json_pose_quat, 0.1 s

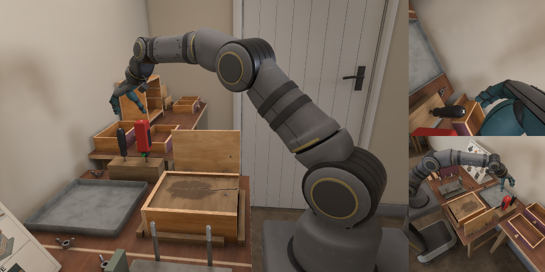R 577 -350 275, 0 -38 -93, 100 1 0, 77, tips 13 -6 105, 18 84 105, 3 85 105. Base. Camera 220 380 479, 15 -92 -36, -99 -15 -4
{"arm": {"position": [0.577, -0.350, 0.275], "rotation": [0.137, 0.689, 0.698, -0.136], "gripper": 0.077, "thumb": [0.013, -0.006, 0.105], "index": [0.018, 0.084, 0.105], "middle": [0.003, 0.085, 0.105]}, "base": [0.000, 0.000, 0.000]}

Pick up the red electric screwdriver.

{"arm": {"position": [0.569, -0.364, 0.252], "rotation": [0.135, 0.693, 0.696, -0.133], "thumb": [0.013, -0.006, 0.104], "middle": [0.003, 0.084, 0.105]}}
